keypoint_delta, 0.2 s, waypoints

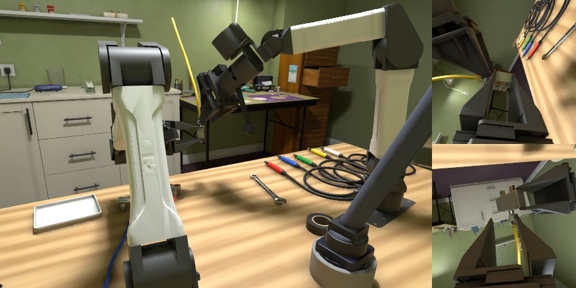R -14 176 748, -62 62 49, -67 -9 -74, 39. L -39 205 714, 83 1 55, 9 98 -15, 27. Camera 363, 1 31 95, 100 -2 0

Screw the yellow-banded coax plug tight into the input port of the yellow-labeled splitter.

R511504525457497462484492454 L500500501499491500501509497
